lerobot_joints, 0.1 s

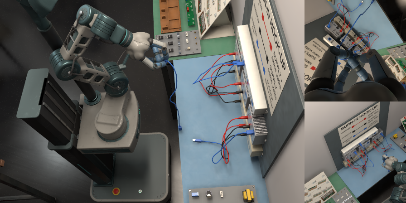R joints -80 48 -40 100 74 67 -141, 338 118 435, 66 -3 -75, -2 100 -6, 0, tips 0 -21 155, 2 0 147, 0 -13 133, -17 0 154. Torso joints 528. Base. Camera 469 -579 1377, -15 48 -87, 99 3 -16
{"j1.pos": -79.6, "j2.pos": 48.0, "j3.pos": -39.5, "j4.pos": 99.8, "j5.pos": 74.0, "j6.pos": 67.2, "j7.pos": -141.0, "grip.pos": 0, "thumb_x.pos": 0.0, "thumb_y.pos": -20.5, "thumb_z.pos": 154.8, "index_x.pos": 2.4, "index_y.pos": 0.0, "index_z.pos": 146.8, "middle_x.pos": 0.0, "middle_y.pos": -13.4, "middle_z.pos": 133.4, "ring_x.pos": -17.3, "ring_y.pos": 0.0, "ring_z.pos": 153.6, "t1.pos": 527.6, "forward.pos": 0.0, "left.pos": 0.0, "turn_left.pos": 0.0}

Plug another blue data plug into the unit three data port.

{"j1.pos": -81.7, "j2.pos": 47.9, "j3.pos": -39.4, "j4.pos": 99.7, "j5.pos": 74.3, "j6.pos": 66.1, "j7.pos": -139.4, "grip.pos": 0, "thumb_x.pos": 0.0, "thumb_y.pos": -2.5, "thumb_z.pos": 145.2, "index_x.pos": -5.2, "index_y.pos": 0.0, "index_z.pos": 140.8, "middle_x.pos": 0.0, "middle_y.pos": 0.5, "middle_z.pos": 145.8, "ring_x.pos": 5.2, "ring_y.pos": -4.0, "ring_z.pos": 139.6, "t1.pos": 527.6, "forward.pos": 0.0, "left.pos": 0.0, "turn_left.pos": 0.0}
